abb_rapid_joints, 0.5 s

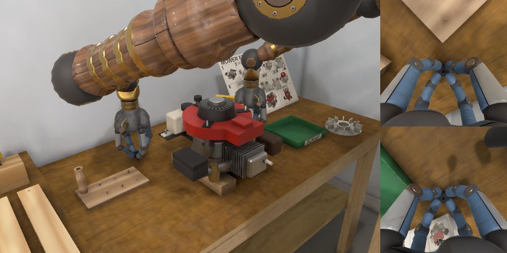R joints 36 81 -119 77 87 -60 23, 747 -247 772, 0 0 -100, 93 37 0, 20, tips 0 -20 178, 20 0 177, 0 20 177, -20 -1 177. L joints 30 69 -98 61 74 -73 -44, 812 220 773, 1 0 -100, -19 98 0, 20, tips 0 19 177, 20 0 177, 0 -20 177, -19 0 177. Torso joints 376. Base. Camera -173 508 1373, 79 -41 -45, -48 -88 -4
T_ROB_R: MoveAbsJ [35.6,81.2,-118.9,77.2,86.7,-59.9,23.3], vmax, fine, tool0;
T_ROB_R: g_MoveTo 19.8;
T_ROB_R: Set_thumb [0.0,-19.8,177.7];
T_ROB_R: Set_index [19.6,-0.2,177.1];
T_ROB_R: Set_middle [-0.4,19.6,177.3];
T_ROB_R: Set_ring [-19.9,-0.8,177.4];
T_ROB_L: MoveAbsJ [29.8,68.7,-97.6,61.1,74.0,-73.1,-44.2], vmax, fine, tool0;
T_ROB_L: g_MoveTo 19.6;
T_ROB_L: Set_thumb [0.0,19.1,176.7];
T_ROB_L: Set_index [19.9,0.4,177.2];
T_ROB_L: Set_middle [0.5,-20.1,177.2];
T_ROB_L: Set_ring [-19.4,-0.2,176.9];
Set_torso [376.4];
Set_base [0.0,0.0,0.0];

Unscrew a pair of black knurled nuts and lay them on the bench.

T_ROB_R: MoveAbsJ [35.6,81.3,-118.8,77.3,86.8,-60.0,23.3], vmax, fine, tool0;
T_ROB_R: g_MoveTo 25.7;
T_ROB_R: Set_thumb [0.0,-23.1,178.3];
T_ROB_R: Set_index [22.9,-0.5,177.8];
T_ROB_R: Set_middle [0.0,23.2,178.0];
T_ROB_R: Set_ring [-23.1,-0.7,178.0];
T_ROB_L: MoveAbsJ [29.9,68.8,-97.5,61.2,74.0,-73.2,-44.1], vmax, fine, tool0;
T_ROB_L: g_MoveTo 24.9;
T_ROB_L: Set_thumb [0.0,22.5,176.4];
T_ROB_L: Set_index [23.0,0.3,176.9];
T_ROB_L: Set_middle [0.2,-23.2,176.9];
T_ROB_L: Set_ring [-22.6,0.1,176.8];
Set_base [0.2,-0.1,0.0];
